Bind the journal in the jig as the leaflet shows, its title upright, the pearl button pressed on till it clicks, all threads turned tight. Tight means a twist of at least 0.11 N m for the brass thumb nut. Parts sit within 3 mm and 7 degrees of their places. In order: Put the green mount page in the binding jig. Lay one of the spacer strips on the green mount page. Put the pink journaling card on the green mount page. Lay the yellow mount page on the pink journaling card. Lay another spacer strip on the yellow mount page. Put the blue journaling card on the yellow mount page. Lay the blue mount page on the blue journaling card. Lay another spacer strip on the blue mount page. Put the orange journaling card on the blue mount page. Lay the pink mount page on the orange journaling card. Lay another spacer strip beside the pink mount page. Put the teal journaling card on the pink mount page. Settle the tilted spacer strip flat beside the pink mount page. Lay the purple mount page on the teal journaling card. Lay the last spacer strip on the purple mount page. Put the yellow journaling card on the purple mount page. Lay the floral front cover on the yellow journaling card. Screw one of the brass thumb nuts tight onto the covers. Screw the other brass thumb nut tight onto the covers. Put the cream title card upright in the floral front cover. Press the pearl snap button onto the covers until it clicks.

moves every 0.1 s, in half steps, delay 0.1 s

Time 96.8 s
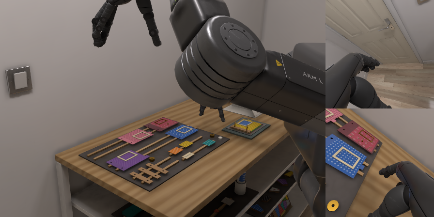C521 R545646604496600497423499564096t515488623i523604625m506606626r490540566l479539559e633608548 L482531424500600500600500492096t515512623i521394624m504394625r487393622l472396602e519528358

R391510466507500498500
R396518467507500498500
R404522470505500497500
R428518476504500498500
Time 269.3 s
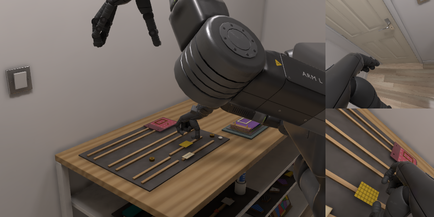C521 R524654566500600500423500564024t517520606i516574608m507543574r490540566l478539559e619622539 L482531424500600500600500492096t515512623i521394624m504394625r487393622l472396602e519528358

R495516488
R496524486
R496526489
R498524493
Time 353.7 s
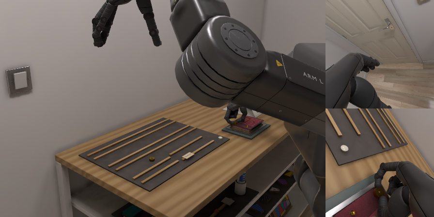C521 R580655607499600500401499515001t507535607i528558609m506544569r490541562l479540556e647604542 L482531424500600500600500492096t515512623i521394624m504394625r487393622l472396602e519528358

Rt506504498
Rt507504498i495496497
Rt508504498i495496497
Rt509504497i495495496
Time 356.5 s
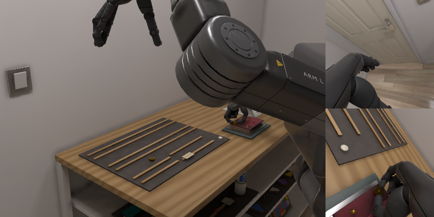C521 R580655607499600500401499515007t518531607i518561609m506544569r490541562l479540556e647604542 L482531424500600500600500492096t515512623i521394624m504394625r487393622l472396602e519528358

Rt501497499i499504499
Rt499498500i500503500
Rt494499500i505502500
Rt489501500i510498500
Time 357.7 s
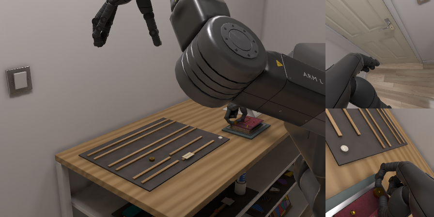C521 R580654606499600500401499515002t508535607i527559609m506544569r490541562l479540556e647604542 L482531424500600500600500492096t515512623i521394624m504394625r487393622l472396602e519528358

Rt507503498i496495497
Rt508504497i495495496
Rt508504497i495495496
Rt507504497i495494497
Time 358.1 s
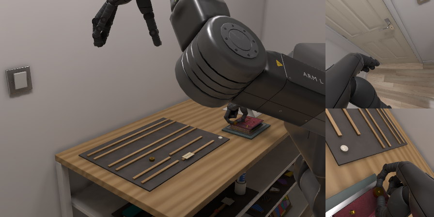C521 R580655607499600500401499515005t514533607i522561609m506544569r490541562l479540556e647604542 L482531424500600500600500492096t515512623i521394624m504394625r487393622l472396602e519528358

Rt506505497
Ri499493497
Rt502499499i499501499
Rt502497499i500504499
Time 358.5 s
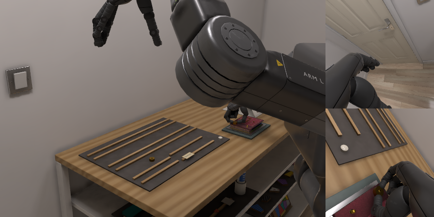C521 R580655607499600500401499515006t518532607i518561609m506544569r490541562l479540556e647604542 L482531424500600500600500492096t515512623i521394624m504394625r487393622l472396602e519528358

Rt501497500
Rt496498500i503502500
Rt491500500i508500500
Rt488502500i511497500
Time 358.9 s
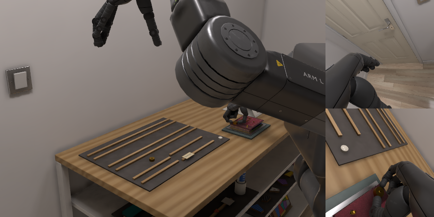C521 R580655606499600500401499515011t517528607i520565608m506544569r490541562l479540556e647604541 L482531424500600500600500492096t515512623i521394624m504394625r487393622l472396602e519528358

Rt490504500i508495500
Rt496505500i503494500
Rt502507499i498493499
Rt505508498i496492498
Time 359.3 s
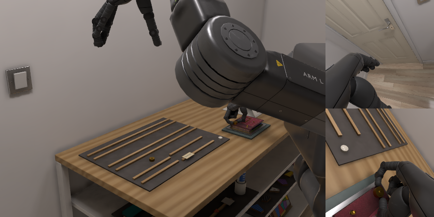C521 R580655607499600500401499515004t506533607i529559608m506544569r490541562l479540556e647604542 L482531424500600500600500492096t515512623i521394624m504394625r487393622l472396602e519528358

Rt505505499i496494498
Rt505504499
Rt506504498i496496497
Rt507503498i495496497
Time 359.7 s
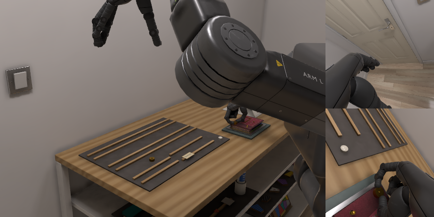C521 R580655607499600500401499515002t508535607i528558609m506544569r490541562l479540556e647604542 L482531424500600500600500492096t515512623i521394624m504394625r487393622l472396602e519528358

Rt507504498i494496497
Rt507504497
Rt507504497i495494497
Rt507505497
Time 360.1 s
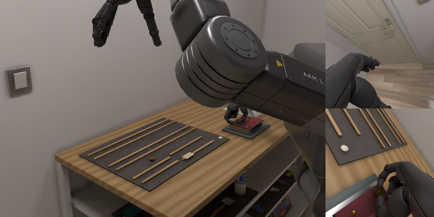C521 R580655607499600500401499515005t514533607i521562609m506544569r490541562l479540556e647604542 L482531424500600500600500492096t515512623i521394624m504394625r487393622l472396602e519528358

hold
Rt503499499i499500499
Rt502498499i499503499
Rt502497499i499504499
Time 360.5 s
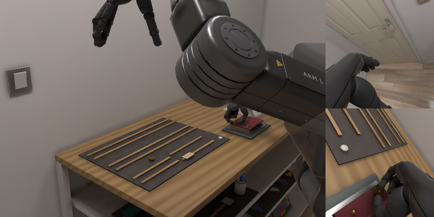C521 R580655607499600500401499515007t518531607i518562609m506544569r490541562l479540556e647604542 L482531424500600500600500492096t515512623i521394624m504394625r487393622l472396602e519528358

Rt498498500i501503500
Rt493499500i506501500
Rt489501500i511498500
Rt488503500i510496500
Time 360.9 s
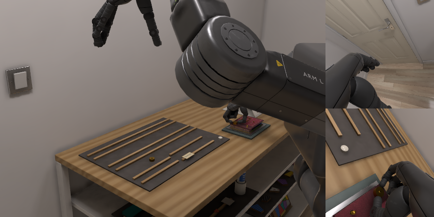C521 R580655606499600500401499515011t512529607i524565608m506544569r490541562l479540556e647604542 L482531424500600500600500492096t515512623i521394624m504394625r487393622l472396602e519528358

Rt493504500i505495500
Rt500506499i500493499
Rt505508499i496492498
Rt506508498i496493497
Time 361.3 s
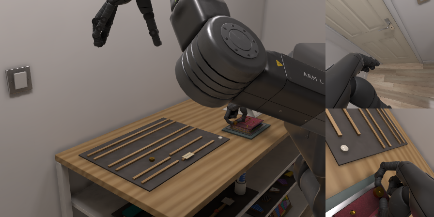C521 R580655607499600500401499515002t507534606i529558608m506544569r490541562l479540556e647604542 L482531424500600500600500492096t515512623i521394624m504394625r487393622l472396602e519528358

Rt505504499i496495498
hold
Rt506503498i495495497
Rt507503498i495496497
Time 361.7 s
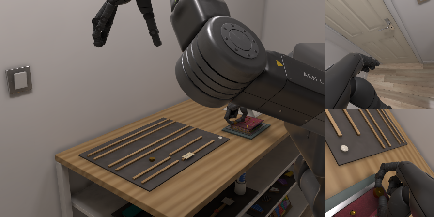C521 R580655607499600500401499515002t509534607i527559609m506544569r490541562l479540556e647604542 L482531424500600500600500492096t515512623i521394624m504394625r487393622l472396602e519528358

Rt508504498i495496497
Rt508504497i495495496
Rt507504497i496494496
Rt506505497i497493497
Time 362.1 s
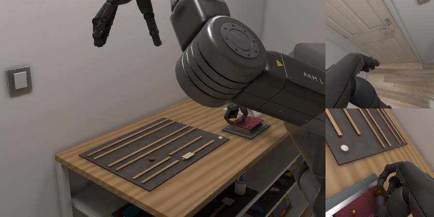C521 R580655607499600500401499515005t515533607i520562609m506544569r490541562l479540556e647604542 L482531424500600500600500492096t515512623i521394624m504394625r487393622l472396602e519528358

hold
Rt502498500i499501500
Rt502497499i499504499
Rt501497499i500504499
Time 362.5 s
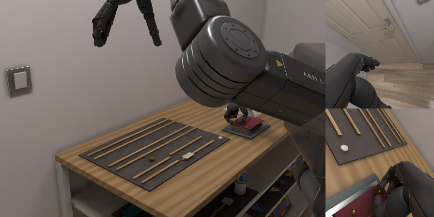C521 R580655607499600500401499515009t518530607i518563608m506544569r490541562l479540556e647604542 L482531424500600500600500492096t515512623i521394624m504394625r487393622l472396602e519528358

Rt496499500i504502500
Rt490501500i509499500
Rt487502500i511496500
Rt491503500i508495500
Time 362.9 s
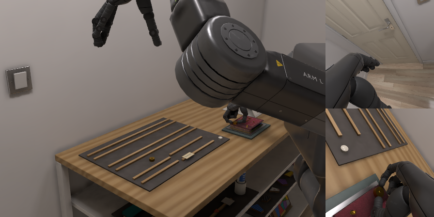C521 R580655607499600500401499515010t512529607i524565608m506544569r490541562l479540556e647604542 L482531424500600500600500492096t515512623i521394624m504394625r487393622l472396602e519528358

Rt497505500i502494499
Rt503507499i497493498
Rt505508499i495492498
Rt506505499i496495498
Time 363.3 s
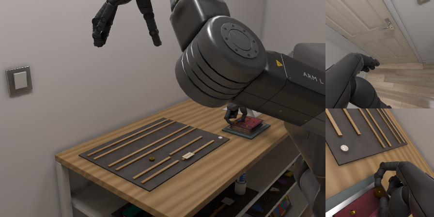C521 R580655607499600500401499515001t507535606i528558608m506544569r490541562l479540556e647604542 L482531424500600500600500492096t515512623i521394624m504394625r487393622l472396602e519528358

hold
Rt506503498i496496497
Rt507503498i495496497
Rt508504497i495496497
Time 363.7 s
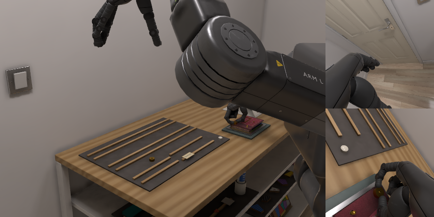C521 R580655607499600500401499515003t509534607i526559609m506544569r490541562l479540556e647604542 L482531424500600500600500492096t515512623i521394624m504394625r487393622l472396602e519528358

Rt508504497i495495497
Rt508504497i496494497
Rt507504497i497493497
hold
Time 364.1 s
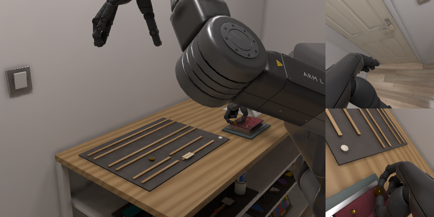C521 R580655607499600500401499515006t515532607i520562609m506544569r490541562l479540556e647604542 L482531424500600500600500492096t515512623i521394624m504394625r487393622l472396602e519528358

Rt503504497i500494497
Rt502501499i499499499
Rt503497499i499504499
hold
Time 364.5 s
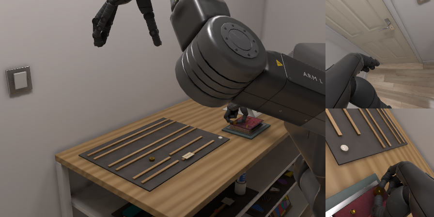C521 R580655607499600500401499515007t517531607i518562608m506544569r490541562l479540556e647604542 L482531424500600500600500492096t515512623i521394624m504394625r487393622l472396602e519528358

Rt501498500
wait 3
Rt499499500m500500501
Rt498498500i500501500m500500505r500500502l500499502
Rl500498503
